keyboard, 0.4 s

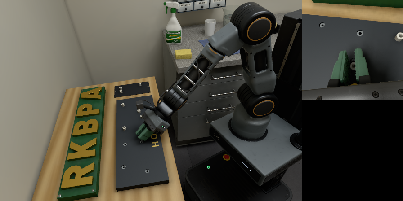R -90 616 513, -72 60 -36, -45 0 89, 12. Base. Camera 1523, -6 65 75, 100 9 0

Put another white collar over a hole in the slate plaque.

> a6 f8 s7 x12
